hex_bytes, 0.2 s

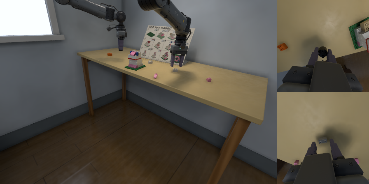R 262 237 875, 0 100 -1, 99 0 11, 46. L -127 183 1082, 0 100 0, 30 0 -95, 31. Base. Camera 1026, 2 46 89, 100 -5 0

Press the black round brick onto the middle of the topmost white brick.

80080080080080080081A910A6A6BB7F37FD92CFF8800800800
